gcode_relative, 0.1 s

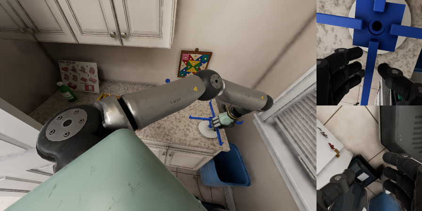R 60 -327 558, -1 0 -100, 0 100 0, 40, tips 0 -30 145, 23 28 146, 0 28 146, -23 28 146. L 636 31 1056, -1 15 -99, 64 -76 -12, 22, tips 0 21 144, 23 -18 146, 0 -18 147, -23 -18 146. Base. Head 45 48. Camera 111 53 1664, 47 47 -74, 70 -71 0

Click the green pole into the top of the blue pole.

T1 G91 G1 X0.0 Y0.0 Z0.0 A0.0 B0.0 C0.0 S40.1
T2 G91 G1 X0.1 Y-0.1 Z1.4 A0.0 B0.0 C0.0 S22.2
